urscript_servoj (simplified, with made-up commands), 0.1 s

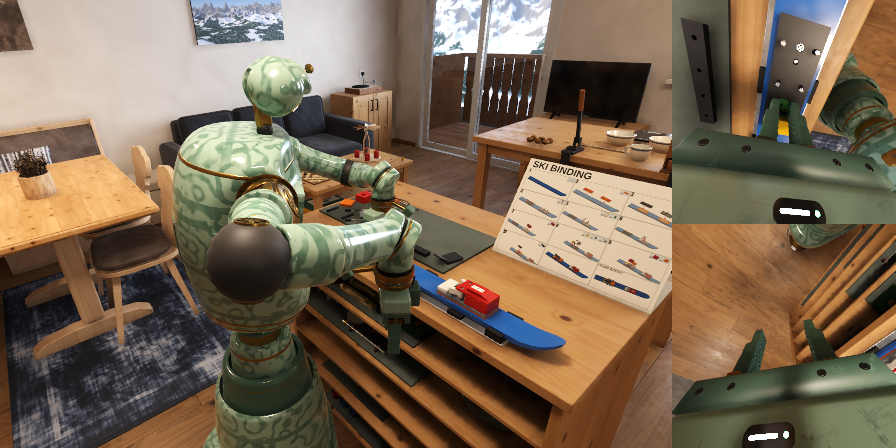R joints 32 108 -32 143 119 -86 79, 282 -372 129, 0 0 -100, 17 98 0, 54. L joints 69 25 -71 120 120 -137 -102, 377 74 66, 0 0 -100, -87 -50 0, 14. Torso joints 300. Base. Camera 112 -943 653, 12 89 -44, 99 -15 -4
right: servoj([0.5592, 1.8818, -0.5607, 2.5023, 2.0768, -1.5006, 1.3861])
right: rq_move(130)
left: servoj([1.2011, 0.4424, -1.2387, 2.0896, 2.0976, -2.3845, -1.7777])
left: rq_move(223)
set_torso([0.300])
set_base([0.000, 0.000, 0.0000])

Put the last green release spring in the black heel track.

right: servoj([0.5591, 1.8817, -0.5593, 2.5016, 2.0785, -1.5016, 1.3859])
left: servoj([1.2019, 0.4410, -1.2393, 2.0868, 2.0972, -2.3838, -1.7791])
left: rq_move(200)
set_base([0.000, 0.000, 0.0005])
